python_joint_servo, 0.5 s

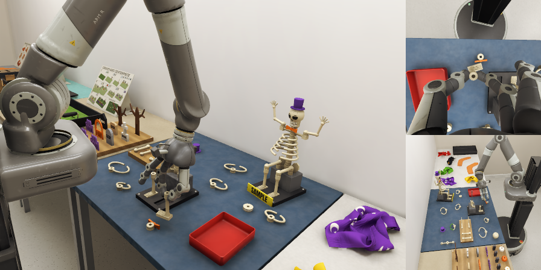R joints 24 30 16 133 -28 40 -102, 365 -60 133, -26 1 -97, -14 99 5, 12, tips 0 -19 175, 30 98 175, 0 16 177, -30 94 176. Torso joints 834. Base. Camera -13 -755 636, 54 76 -37, 82 -56 5
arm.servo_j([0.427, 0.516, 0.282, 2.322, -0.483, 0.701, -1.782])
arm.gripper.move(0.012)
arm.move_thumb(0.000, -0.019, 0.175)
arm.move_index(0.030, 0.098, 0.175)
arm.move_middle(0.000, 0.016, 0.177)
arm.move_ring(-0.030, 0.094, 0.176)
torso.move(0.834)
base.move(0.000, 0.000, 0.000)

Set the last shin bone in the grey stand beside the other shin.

arm.servo_j([0.253, 0.525, 0.361, 2.305, -0.706, 0.751, -1.962])
arm.gripper.move(0.000)
arm.move_thumb(0.000, -0.006, 0.170)
arm.move_index(0.030, 0.096, 0.176)
arm.move_middle(0.000, -0.005, 0.168)
